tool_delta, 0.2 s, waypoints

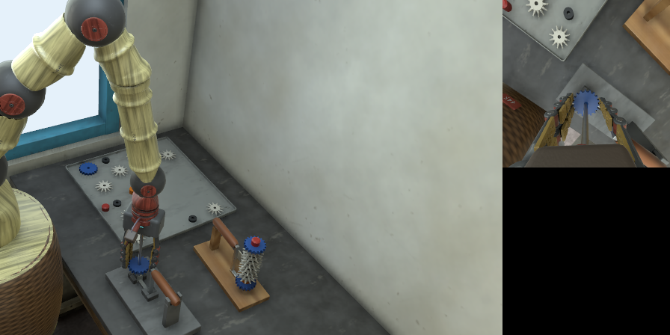R -87 1200 1070, -1 100 0, 98 1 -21, 53. Base. Camera 1295, 11 62 78, 99 -17 0

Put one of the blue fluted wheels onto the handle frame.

R500500499500500500510 B500500500
